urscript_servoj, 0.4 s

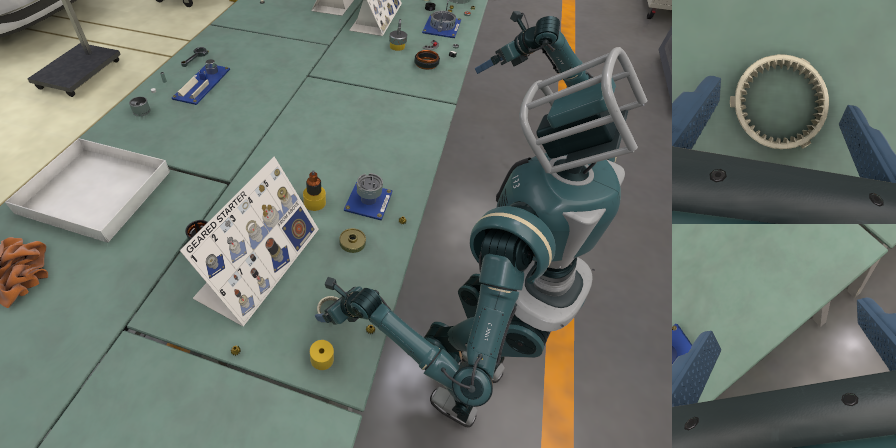R joints 80 73 -30 119 -102 108 43, 421 -384 424, 66 -10 -74, -16 -99 -1, 110. L joints -28 45 28 117 -124 63 -6, 386 447 37, 59 -8 -80, -13 -99 0, 96. Torso joints 387. Base. Camera -52 955 1171, 42 -50 -75, -77 -64 0
servoj([1.3967, 1.2778, -0.5193, 2.0720, -1.7823, 1.8873, 0.7499]) # right
rq_move(0) # right
servoj([-0.4964, 0.7892, 0.4857, 2.0375, -2.1698, 1.0991, -0.1108]) # left
rq_move(33) # left
set_torso([0.387])
set_base([0.000, 0.000, 0.0000])

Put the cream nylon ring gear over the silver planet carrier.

servoj([-0.4519, 0.7922, 0.4265, 1.9945, -2.1917, 1.0748, -0.1101]) # left
set_base([0.000, 0.000, -0.0001])
